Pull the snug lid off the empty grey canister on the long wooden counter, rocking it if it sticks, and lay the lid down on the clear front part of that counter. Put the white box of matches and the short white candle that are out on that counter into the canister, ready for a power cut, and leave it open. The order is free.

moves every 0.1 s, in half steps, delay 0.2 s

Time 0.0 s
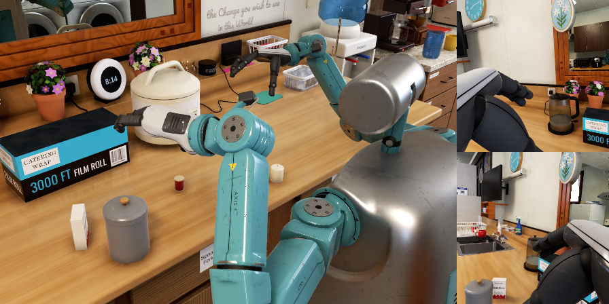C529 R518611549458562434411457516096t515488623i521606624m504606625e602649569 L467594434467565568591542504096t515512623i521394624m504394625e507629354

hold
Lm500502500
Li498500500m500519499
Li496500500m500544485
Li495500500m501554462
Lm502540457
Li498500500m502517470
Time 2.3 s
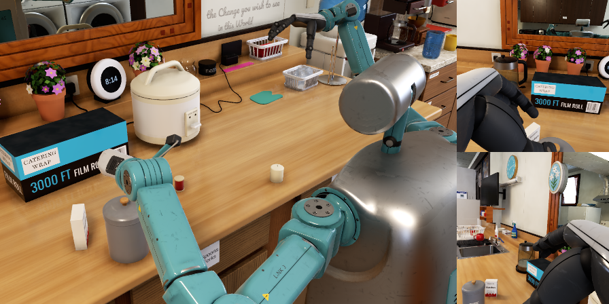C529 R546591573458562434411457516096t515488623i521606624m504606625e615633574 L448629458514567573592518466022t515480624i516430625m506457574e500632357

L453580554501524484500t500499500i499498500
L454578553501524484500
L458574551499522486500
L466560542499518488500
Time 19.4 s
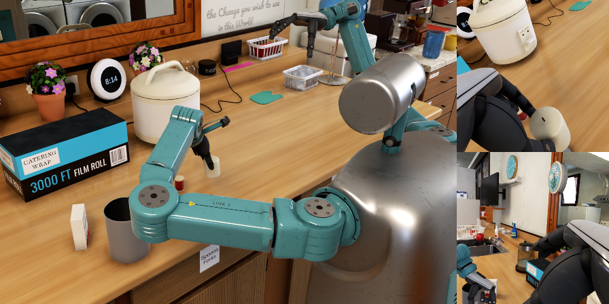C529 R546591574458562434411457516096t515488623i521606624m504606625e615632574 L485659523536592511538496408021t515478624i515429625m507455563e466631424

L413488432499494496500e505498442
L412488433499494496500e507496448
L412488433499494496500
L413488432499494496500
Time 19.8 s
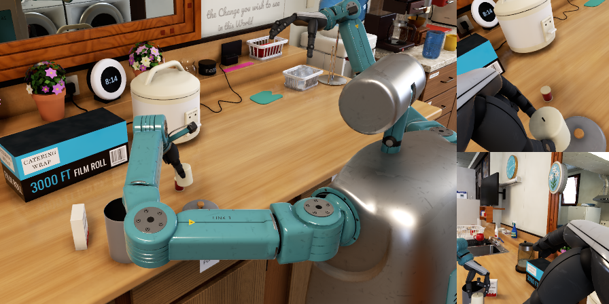C529 R546591574458562434411457516096t515488623i521606624m504606625e615632574 L467657508539591513542495410021t515478624i515429625m507455563e467632410

L413490432499494496500
L416490435499494496500
L423494442500494497500
L444502457500496497500t500487498
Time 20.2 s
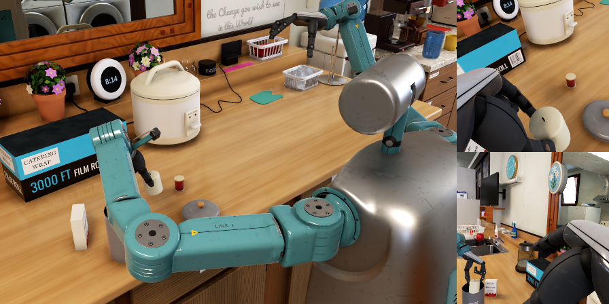C529 R546591574458562434411457516096t515488623i521606624m504606625e615632574 L448655493542590515546493412021t515478624i515429625m507455563e468632402

L468512474
L487510489
L496504498498498501500
hold
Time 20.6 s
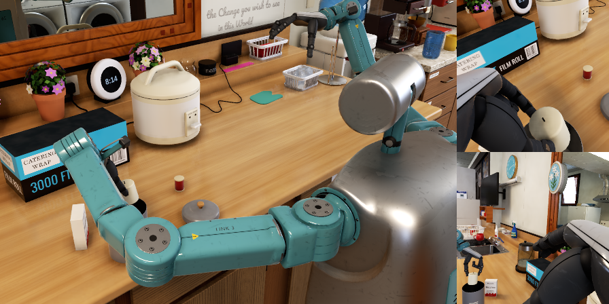C529 R546591574458562434411457516096t515488623i521606624m504606625e615632574 L436655483543589516548492413021t515478624i515429625m507455563e469633400

hold
L500514500498500504500
L503532500495500506500
L510550503493502510500
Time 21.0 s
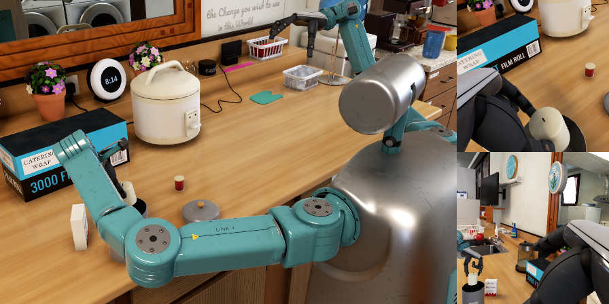C529 R546591574458562434411457516096t515488623i521606624m504606625e615632574 L435656483543589516549492413021t515478624i515429625m507455563e469633400

L515562507491502514500e503508488
L516564508491500514500e503504488
L515558507491500511500
L511552505493500507500
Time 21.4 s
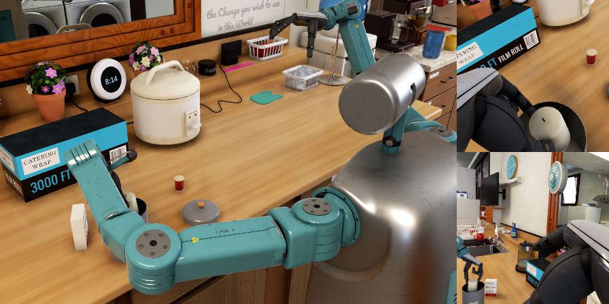C529 R546591574458562434411457516096t515488623i521606624m504606625e615631574 L437666483536593511549491413021t514478624i515429625m507455563e469635398

L508548504495500506500
L507546503496500505500
L507546503498500504500
L504546502498500504500
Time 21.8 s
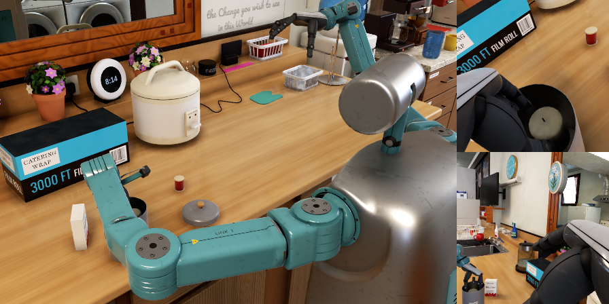C529 R546591574458562434411457516096t515488623i521606624m504606625e615632574 L439677484530595506550489414021t515478624i515429625m507455563e470636397

L504544502496500505500
L505540504496500505500
L505532504498500504500
L503518500
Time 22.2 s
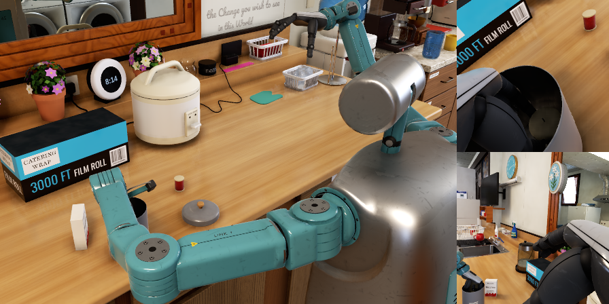C529 R546591574458562434411457516096t515488623i521606624m504606625e615632574 L440687485527596503550489414021t515478624i515429625m507455563e470639397

L500506500
hold
hold
Lt501490498i502510498
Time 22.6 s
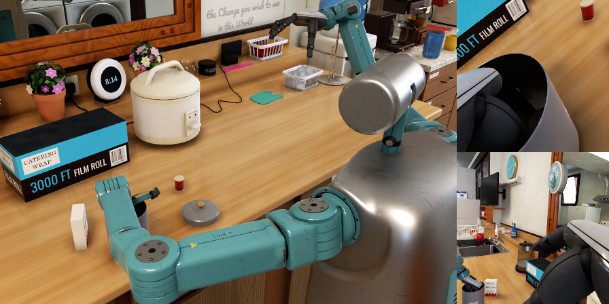C529 R546591574458562434411457516096t515488623i521606624m504606625e615632574 L440692485525597502550489414021t515478624i515429625m507455563e470640397

Lt500497500i500503500
Lt500501500i500499500
Lt500501500i500499500
Lt500501500i500499500
hold
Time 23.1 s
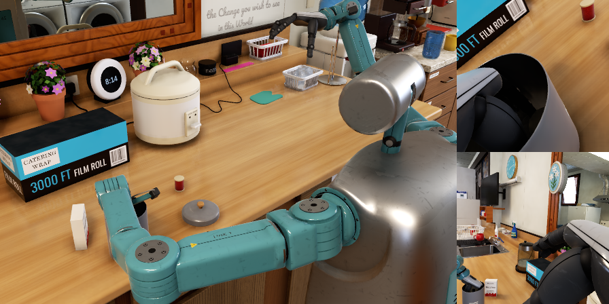C529 R546591574458562434411457516096t515488623i521606624m504606625e615632574 L440692485525597503550489414022t514479625i515428625m507455563e470640397

hold
hold
L499492498498500504500
L495482496496500505500
